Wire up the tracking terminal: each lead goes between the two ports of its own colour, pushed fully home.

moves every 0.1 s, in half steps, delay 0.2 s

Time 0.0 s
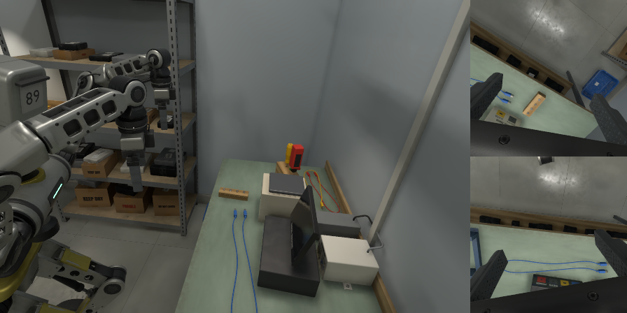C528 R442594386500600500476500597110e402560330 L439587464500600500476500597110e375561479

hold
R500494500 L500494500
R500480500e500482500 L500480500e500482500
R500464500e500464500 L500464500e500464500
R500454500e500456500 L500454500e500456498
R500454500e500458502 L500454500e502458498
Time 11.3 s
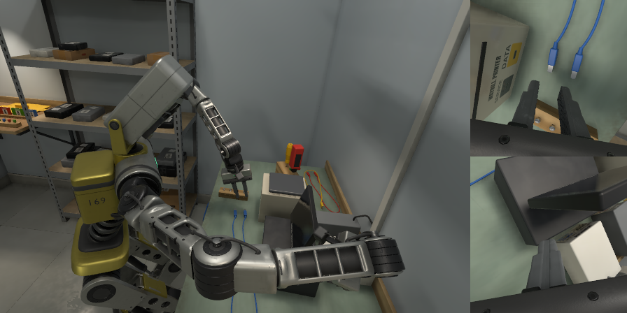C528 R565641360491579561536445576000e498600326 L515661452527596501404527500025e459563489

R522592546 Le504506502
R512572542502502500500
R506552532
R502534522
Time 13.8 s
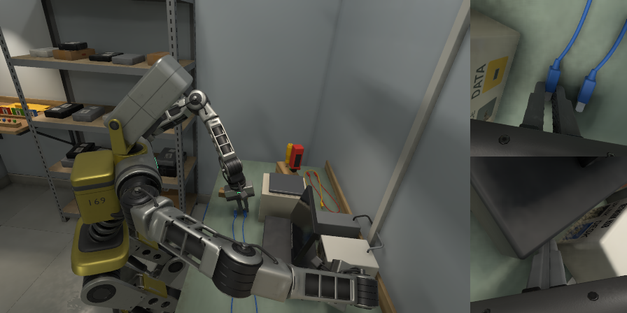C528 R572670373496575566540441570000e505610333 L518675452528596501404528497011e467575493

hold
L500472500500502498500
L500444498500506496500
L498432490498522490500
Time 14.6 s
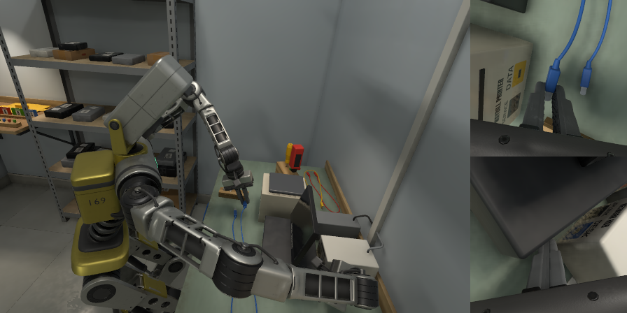C528 R572670373496575566540441570000e505610333 L517660450536593493409537517011e461568498

R462500492500516500500 L494460474490550480500
R446500492500518502500 L490460472488548480500
R436500492500518504500 L486462472486548482500
R436500498500518504500 L486464470486550484500
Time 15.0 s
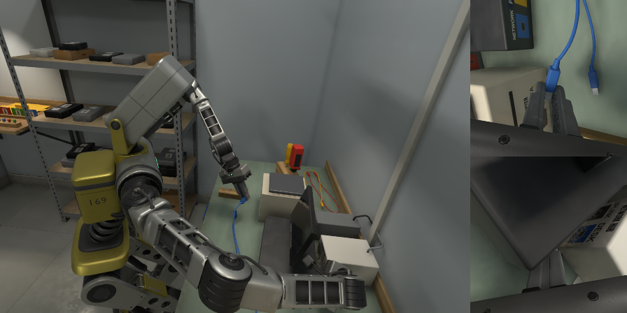C528 R567670371506575566547440564000e495608321 L516651443544584469431554548011e455566509

R436500502500518506500 L484468470484550486500
R436500506500518506500 L482470470482550486500
R436500510502518506500 L480470470482550488500
R436500514502516506500 L478474468480550490500
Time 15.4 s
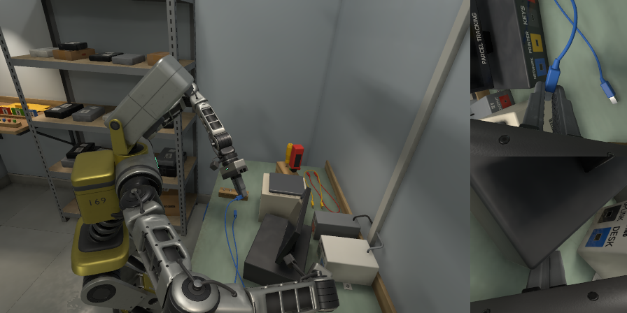C528 R557670369517575564557440556000e481610311 L513644436537574444458567562011e454579523

R436500518502514506500 L476478466480550490500
R438500522502514506500 L474482464478550492500
R438500526502512508500 L472486462478550494500
R446500526504508508500 L474490466478546496500
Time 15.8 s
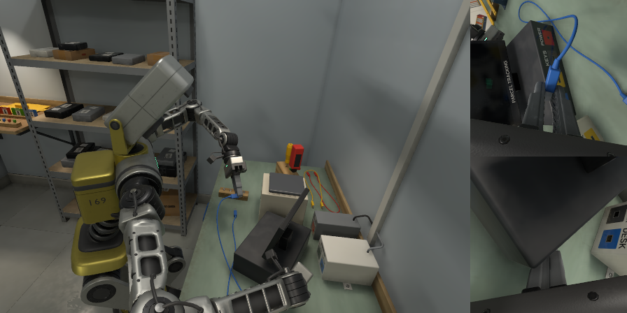C528 R547670370528575560564439546000e468614306 L508639429516563424486578561011e457600529

R458500524504502508500e476512494 L476492470482540498500
R468500522504498508500 L480496476486530500500
L484498484490520500500
hold
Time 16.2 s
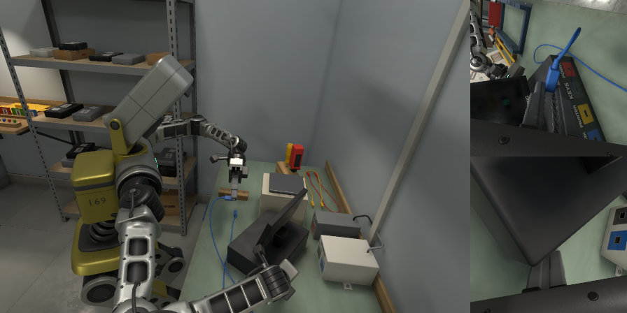C528 R542670371531575558568439542000e462616304 L503637422493551415504586551011e462614524

hold
L498500500500502500500
hold
L500498502500500500500
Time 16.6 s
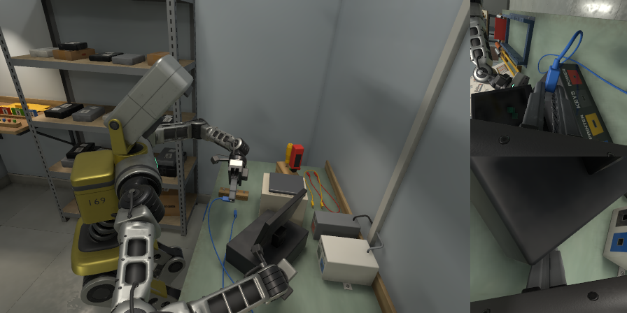C528 R541670371530575559568440542000e462616304 L502637421489550414506587549011e462616523

R490496512504496504515
R488482488502496504500
R480470458498494504522
R466444440498490502500
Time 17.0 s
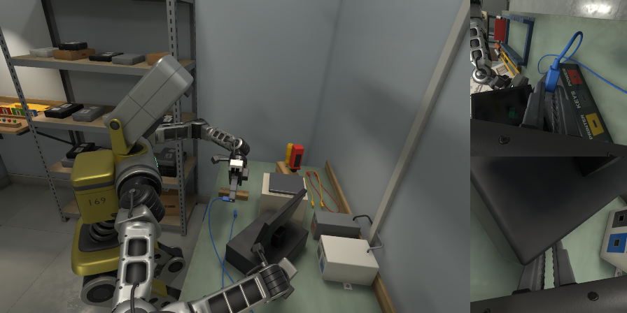C528 R540668371529575559568440543015e461617304 L503637421489550414506587549011e462615523

R450432446496486502500
R426432472494478500500
R408438496492470498500e452518500
R402442514490466500500e462514500
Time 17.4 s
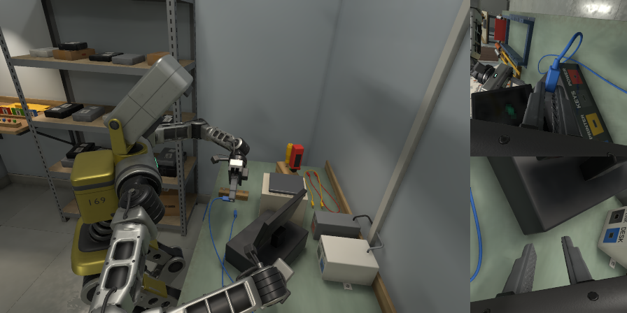C528 R529655361523577560563442551033e449620303 L502637421489550414506587549011e462616523

R404442526490464500500e480512502
R416444548492464498500 L500500500
R430446568492464498500
R446454588492466498500
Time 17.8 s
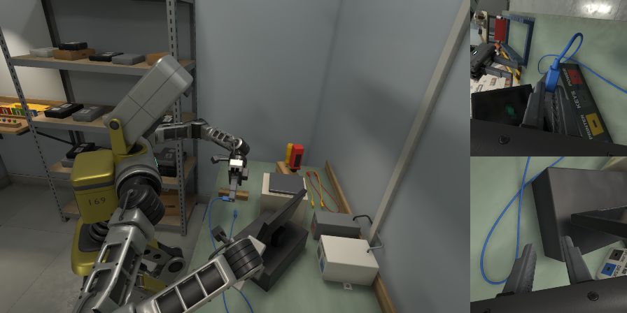C528 R511644365511581558549445567033e444622303 L502637421489550414506587549011e462616523

R460460598494468498500
R472466604496470498500
R478470606498474498500
R482474610498476498500
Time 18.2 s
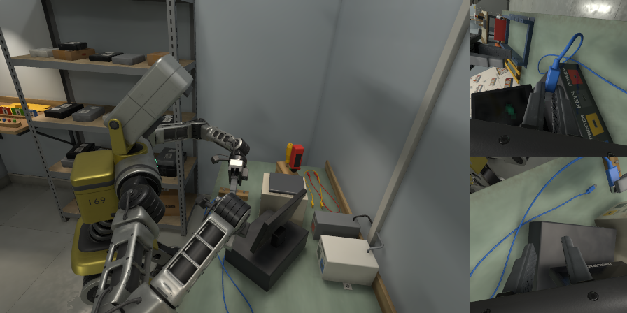C528 R500633387497584554527448581033e461615304 L502637421489550414506587549011e462616523

R484478608498478498500
R490492600498484498500
R496506588500490500500e580462556
R500514566e552472542
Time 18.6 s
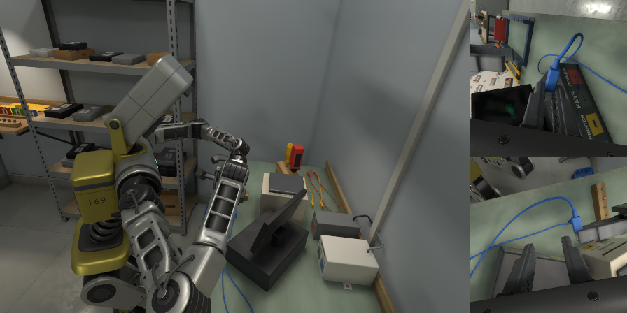C528 R496629410490586551513450586033e486604315 L502637421489550414506587549011e462616523

R502514544
R504508522
hold
hold
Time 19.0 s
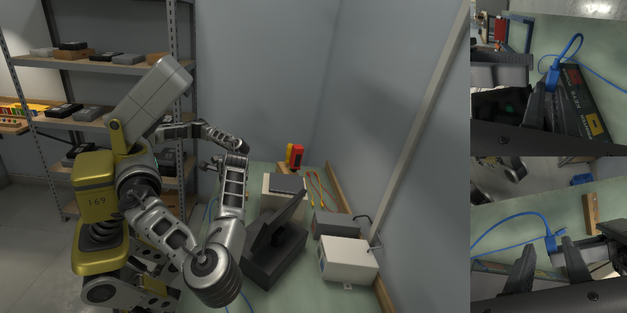C528 R496632420489585551512450586033e494599322 L502637421489550414506587549011e462616523

hold
R498506502
R498512506
R498518510
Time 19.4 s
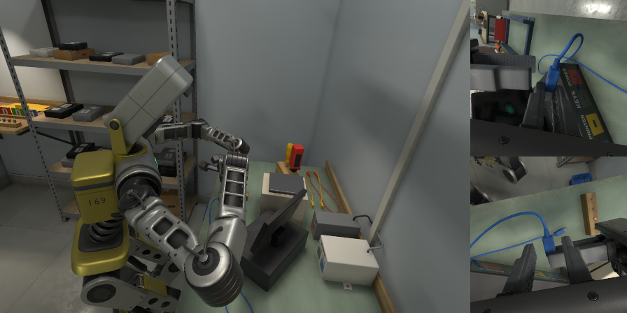C528 R496632420489585551512450586033e494600322 L502637421489550414506587549011e462616523

R498522512500502500500
R498522512
R498518510
R498512506
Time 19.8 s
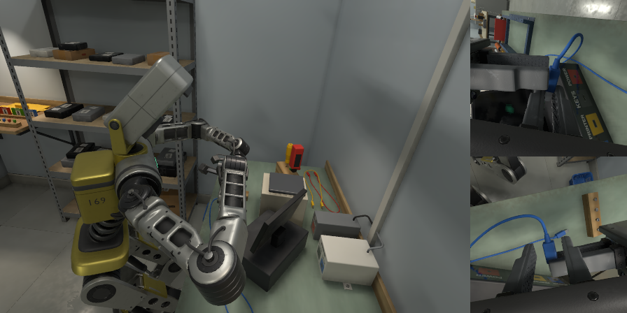C528 R496636423489585551513450586033e496600323 L502637421489550414506587549011e462616523

R500508504
R500504502
hold
R500500500500502500467
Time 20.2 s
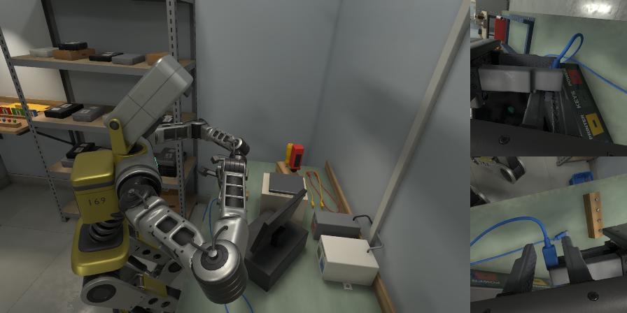C528 R496638424489585551513450586033e497601324 L502637421489550414506587549011e462616523

hold
R500500500500500500500
hold
hold
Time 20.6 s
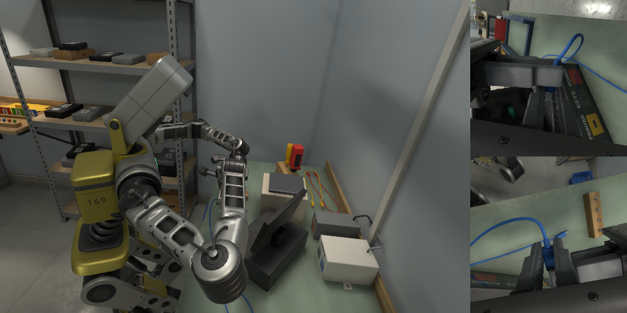C528 R496638424490585551513450586014e497601324 L502637421489550414506587549011e462616523

hold
L500500500500500500519
hold
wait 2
L500494510
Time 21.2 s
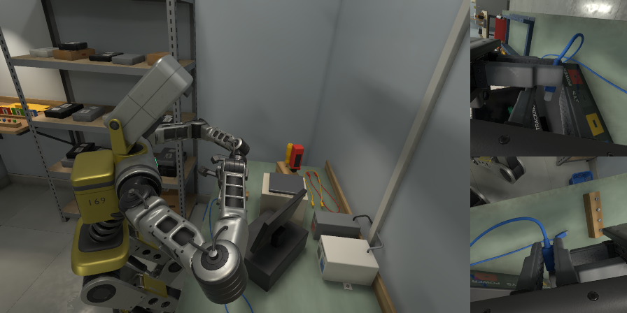C528 R496638424490585551513450586014e497601324 L502637421489550414506587549030e462616523

L504484528e490488514
L506470550e482484524
L510460568e474484532
R500502484498502500500 L510458574e476482530
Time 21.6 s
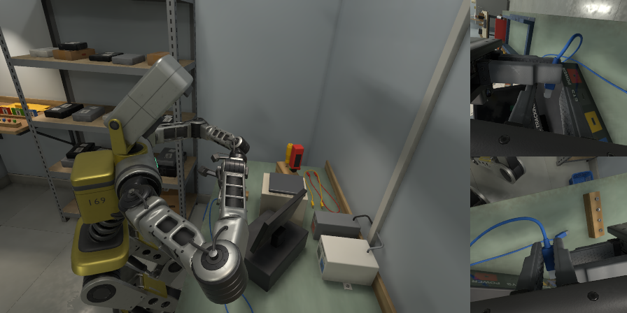C528 R496638424490585551513450586014e497600324 L503634425489550414506587549030e460614526

R504506456492504500500 L508460568
R508508422488504498500 L506468554
R510510392484506498500 L506476540
R512514376480508500500 L504486524
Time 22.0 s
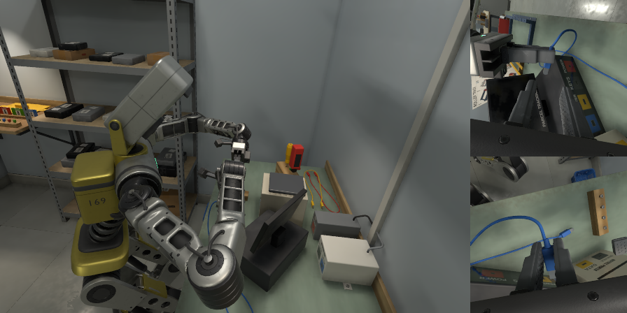C528 R496639419490586549514452587014e494602321 L505627439489550414506587549030e456611531

R512514372478508500500
R512514370478508500500
R514514370478508500500
R522516372478508500500
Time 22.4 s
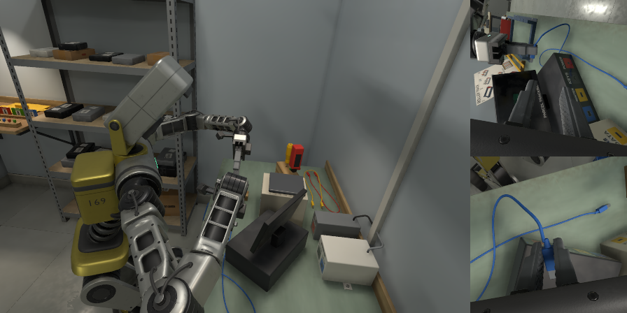C528 R499642391494593537519465592014e470612306 L506623445489550414506587549030e454610533

R534518376478508502500e450522490
R552522386478506504500e480512496
R574526402480504504500e512494502
R592530422482502504500e540482508
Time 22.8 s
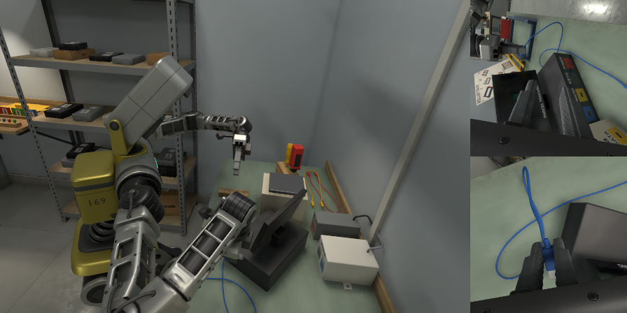C528 R503645367495597525525477594014e459616304 L505623444489550414506587549030e454610533

R606530444486500506500
R616530462490498506500
R620532474490498506500
R620532486490496506500
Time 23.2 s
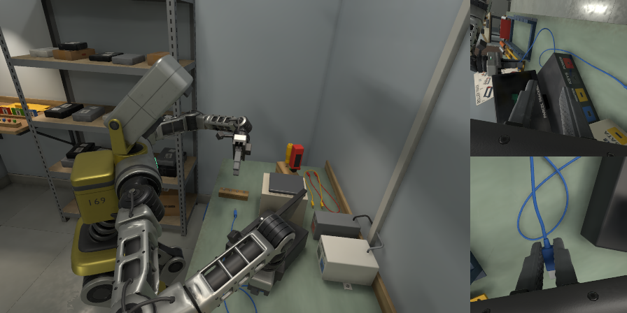C528 R525651348490599513527491596014e472611307 L505623444489550414506587549030e454610533

R620532498492494504500
R608532526494492504500e600480576
R588532566494490502500
R566526598496486498500
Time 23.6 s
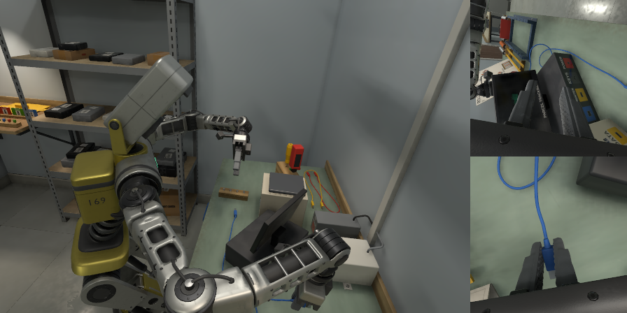C528 R550658346484598507524497597014e493607320 L506623444489550414506587549030e454610533

R542526614498484498500
R526524616500486498500
R516526608500492500500
R510524588500496500500
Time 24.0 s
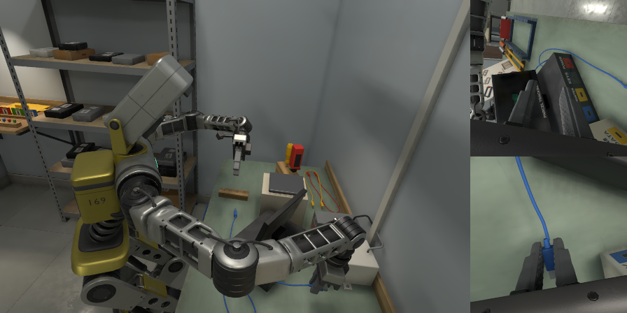C528 R562664367483599502514500599014e507606336 L506623444489550414506587549030e454610533

R504520566
R502514548
R502510534
R500506520
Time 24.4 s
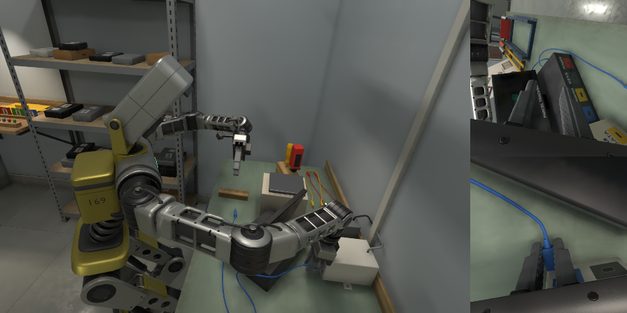C528 R564669384483599502511500599014e513608346 L506623444489550414506587549030e454610533

R500502508
hold
hold
hold
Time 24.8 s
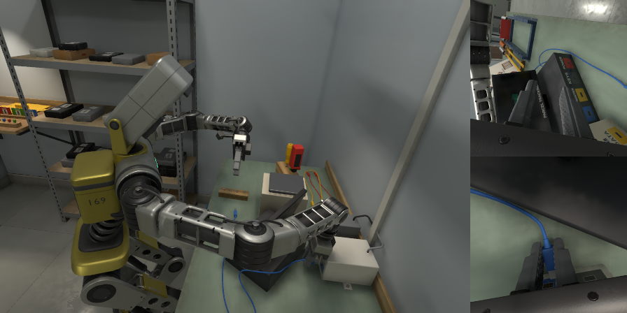C528 R564670388483599502511500599014e513609348 L506623444489550414506587549030e454610533

R498502488
R498502478
R504502484
R510500494
R510500500
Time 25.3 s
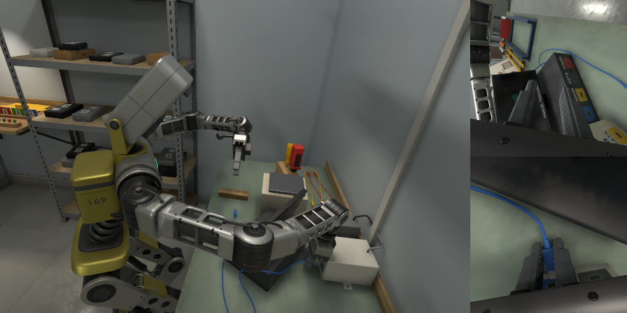C528 R564670385483599502511500599014e513609346 L506623444489550414506587549030e454610533

R508500500
R508500498
R510500498
R510498498500500498500
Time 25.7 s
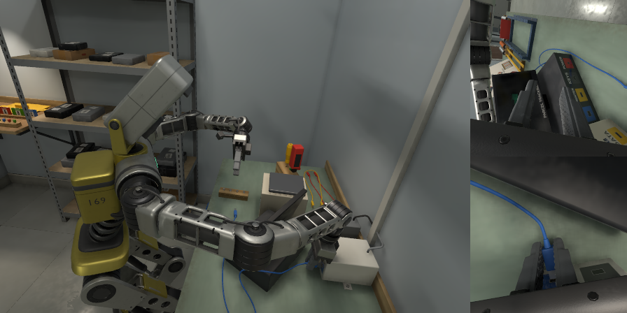C528 R566670385483599502511500599014e513609347 L506623444489550414506587549030e454610533

R510498498
hold
hold
hold
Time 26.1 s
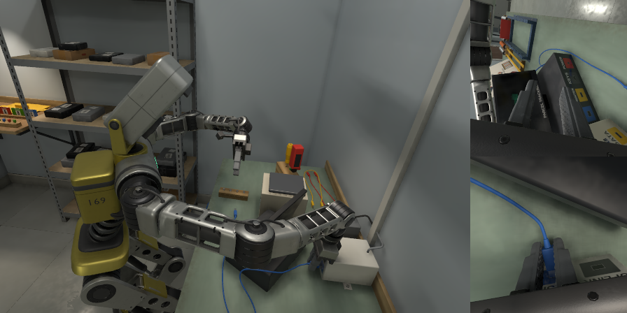C528 R567670385483599502511500599014e514609349 L505623444489550414506587549030e454610533

hold
R508496498
R512496496500502496500
R516494494
R518492494500502494500
